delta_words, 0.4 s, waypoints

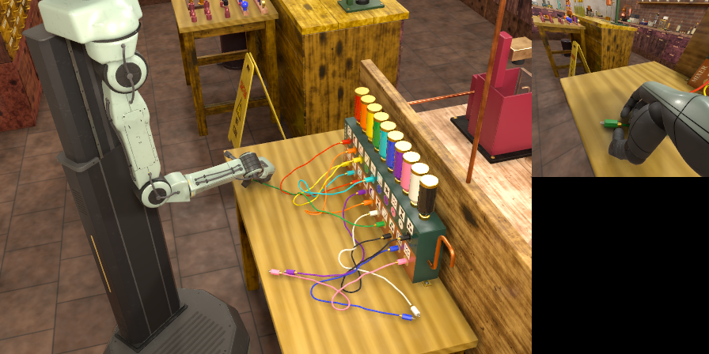R -135 1328 1704, -33 90 28, 65 0 76, 14, tips 22 33 129, 23 80 130, 8 53 89, -13 49 80. Base. Camera 1331, -4 61 79, 100 6 0

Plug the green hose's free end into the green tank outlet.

R left 12 down 1 away 5 ccw 18 tipleft 1 open 1t500500500i500500500m500500500r500500500 B500500500
